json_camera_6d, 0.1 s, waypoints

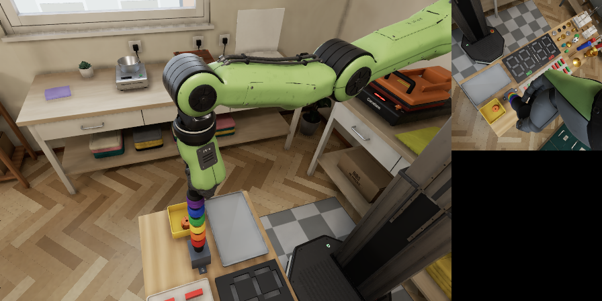R -62 45 518, -40 25 88, 49 87 -3, 36, tips 14 18 125, 23 68 125, 6 69 125, -10 41 58. Base. Camera 815, 5 -72 -69
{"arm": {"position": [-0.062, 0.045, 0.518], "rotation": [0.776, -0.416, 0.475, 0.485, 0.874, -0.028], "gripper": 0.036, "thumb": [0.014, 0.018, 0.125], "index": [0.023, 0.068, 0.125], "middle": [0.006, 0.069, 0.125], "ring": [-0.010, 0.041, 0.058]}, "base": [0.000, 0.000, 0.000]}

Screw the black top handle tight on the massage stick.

{"arm": {"position": [-0.064, 0.042, 0.520], "rotation": [0.975, -0.065, 0.214, 0.103, 0.980, -0.172], "gripper": 0.020, "thumb": [0.017, 0.036, 0.122], "index": [0.023, 0.064, 0.124], "middle": [0.006, 0.061, 0.123], "ring": [-0.010, 0.041, 0.057]}, "base": [0.000, 0.000, -0.001]}
